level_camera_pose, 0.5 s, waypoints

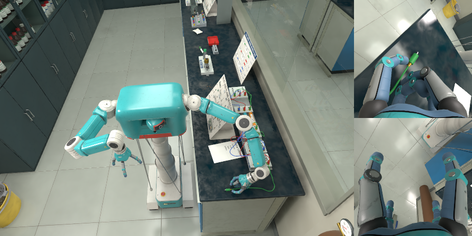R -360 1050 640, 0 100 0, 100 0 3, 126, tips 0 -73 123, 72 0 123, 0 72 123, -72 0 123. L 226 1343 613, -71 70 -7, -70 -71 -8, 0, tips 0 -18 96, 20 0 123, 0 16 67, -20 0 123. Base. Camera 2226, -6 74 67, 100 8 0
R410763410500600500600500503126t500500500i500500500m500500500r500500500 L557836403429570493430429492000t500500500i500500500m500500500r500500500 B500500500

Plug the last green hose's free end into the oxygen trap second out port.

L555841403429570495430429494000t500494490m500501510
